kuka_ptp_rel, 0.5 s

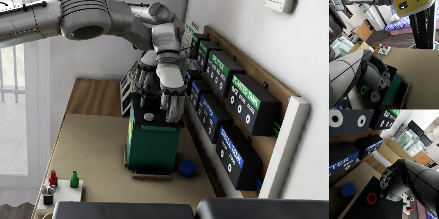R joints 112 28 -105 80 101 -101 149, 704 -93 223, 0 -1 -100, 9 -100 1, 22, tips 15 31 134, 26 71 135, 6 69 135, -11 47 60. L joints 90 47 -69 80 132 -86 -72, 640 99 224, 0 0 -100, 57 82 0, 22, tips 15 -31 134, 26 -69 135, 6 -71 135, -11 -46 60. Torso joints 656. Base. Camera 516 -941 623, 18 90 -40, 98 -13 14

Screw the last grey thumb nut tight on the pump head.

R: PTP_REL {A1 0.34, A2 14.07, A3 -1.47, A4 23.38, A5 -23.62, A6 22.74, A7 -30.39}
R: GRIP(26.3)
R: SET_thumb({thumb_x -0.2, thumb_y -2.2, thumb_z -0.1})
R: SET_index({index_x -0.1, index_y 1.6, index_z 0.1})
R: SET_middle({middle_x -0.2, middle_y 3.2, middle_z 0.4})
L: PTP_REL {A1 5.29, A2 13.75, A3 -13.33, A4 25.78, A5 -19.66, A6 36.62, A7 57.15}
L: GRIP(27.2)
L: SET_thumb({thumb_x -0.4, thumb_y 3.3, thumb_z 0.0})
L: SET_index({index_x 0.4, index_y -4.1, index_z 0.2})
L: SET_middle({middle_x 0.1, middle_y -2.7, middle_z 0.1})
L: SET_ring({ring_x 0.0, ring_y 0.2, ring_z 1.3})
